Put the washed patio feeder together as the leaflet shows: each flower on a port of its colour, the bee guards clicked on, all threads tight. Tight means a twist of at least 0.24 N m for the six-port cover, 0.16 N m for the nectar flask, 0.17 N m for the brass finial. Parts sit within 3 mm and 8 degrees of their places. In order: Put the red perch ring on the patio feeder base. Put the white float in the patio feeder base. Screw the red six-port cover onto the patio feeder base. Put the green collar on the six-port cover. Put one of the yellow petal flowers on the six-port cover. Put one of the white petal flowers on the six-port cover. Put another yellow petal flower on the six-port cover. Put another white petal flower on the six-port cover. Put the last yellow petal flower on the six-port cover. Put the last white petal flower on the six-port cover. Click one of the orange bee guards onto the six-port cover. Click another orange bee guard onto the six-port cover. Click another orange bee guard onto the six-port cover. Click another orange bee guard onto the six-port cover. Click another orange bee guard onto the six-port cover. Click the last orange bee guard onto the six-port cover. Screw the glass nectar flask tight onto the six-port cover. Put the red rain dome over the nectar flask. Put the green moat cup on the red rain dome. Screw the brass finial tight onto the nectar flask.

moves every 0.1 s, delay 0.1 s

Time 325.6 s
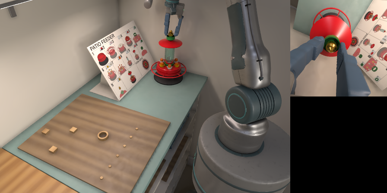C538 R528609523490600502403490523035e567524434

hold
hold
hold
R501498498500500500482
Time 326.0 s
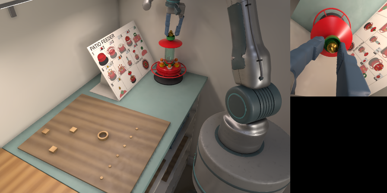C538 R529609522489599500401489505035e568524434

hold
hold
hold
hold
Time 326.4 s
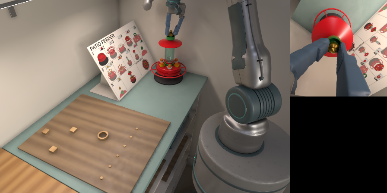C538 R529609522489599500401489505024e568524434

hold
R499498499500504500490
R500499500500512499500
R500499501500514499500
R500499500500510500500
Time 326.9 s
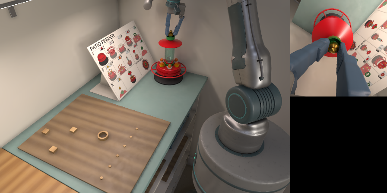C538 R529609522490600501402490515023e568524434

R500499500500505500500
hold
R500499499501501500500
hold
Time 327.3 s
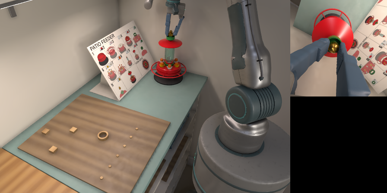C538 R529609523490600501403490522023e568524434

hold
R500499500500508500500
R500500501500515500500
R500500500500513500500
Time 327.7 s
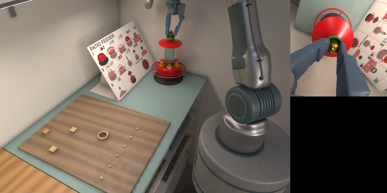C538 R529609523491600502405490529023e568524434

R500500499500507500500
R499499499500503500500
hold
hold
